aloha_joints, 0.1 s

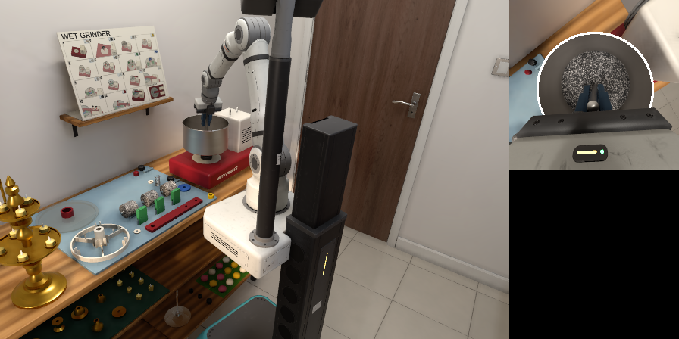R joints 14 18 112 -2 31 6, 580 -134 1035, 29 -9 -95, -31 -95 -1, 14. Torso joints 522. Base. Camera -656 809 1611, 62 -64 -46, -69 -72 6
[0.246, 0.319, 1.960, -0.031, 0.548, 0.099, 0.13, 0.522, 0.000, 0.000, 0.000]

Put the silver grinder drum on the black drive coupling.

[0.249, 0.328, 1.978, -0.032, 0.519, 0.098, 0.00, 0.522, 0.000, 0.000, 0.000]
